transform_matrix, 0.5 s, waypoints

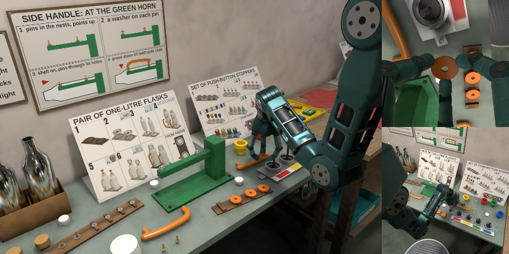R 382 -159 845, 0 1 -100, -54 84 1, 32, tips 0 -25 152, 21 12 152, -21 12 152. Base. Camera -46 627 1391, 63 -64 -44, -73 -68 -5
matrix: -0.844 -0.537 0.005 0.382 -0.537 0.844 0.011 -0.159 -0.010 0.007 -1.000 0.845; gripper: 0.032; thumb: 0.000 -0.025 0.152; index: 0.021 0.012 0.152; middle: -0.021 0.012 0.152
base: 0.000 0.000 0.000

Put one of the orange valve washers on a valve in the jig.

matrix: -0.865 -0.501 0.002 0.376 -0.501 0.865 0.001 -0.228 -0.002 0.000 -1.000 0.839; gripper: 0.017; thumb: 0.000 -0.022 0.152; index: 0.016 0.009 0.150; middle: -0.017 0.009 0.150
